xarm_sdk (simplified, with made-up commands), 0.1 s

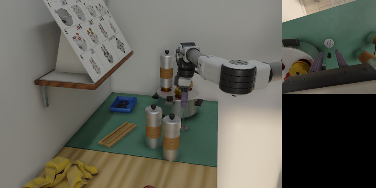R 691 -32 127, 0 0 -100, -10 99 0, 40. Base. Camera 466 1092 633, 33 -86 -38, -94 -35 -1
arm.set_servo_cartesian([691.2, -31.8, 126.9, -179.9, 0.2, -174.2])
arm.set_gripper_position(307)
base.move(0.0, 0.0, 0.0)

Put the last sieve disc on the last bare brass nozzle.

arm.set_servo_cartesian([691.1, -31.8, 127.0, -179.9, 0.2, -174.2])
arm.set_gripper_position(0)
